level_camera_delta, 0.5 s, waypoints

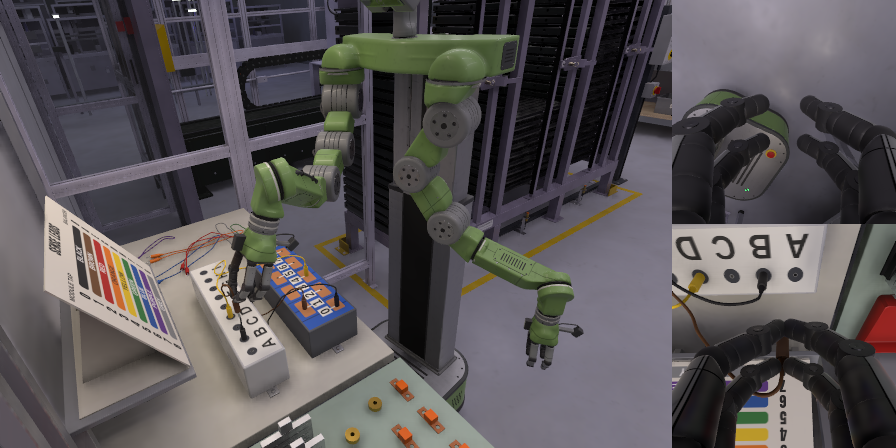R -224 524 654, -35 91 -23, 55 0 -84, 0, tips 18 -5 146, 18 6 146, -18 6 147, -18 -10 147. L 518 917 798, 1 100 0, -36 0 -93, 24, tips 18 20 146, 18 -20 147, -18 -20 147, -18 20 147. Base. Camera 1586, -3 49 87, 100 6 0

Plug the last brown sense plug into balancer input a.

R515563488499500501500t500510495i500486493m500485493r500516493 L500500499500500500499i500500500m500500500r500500500
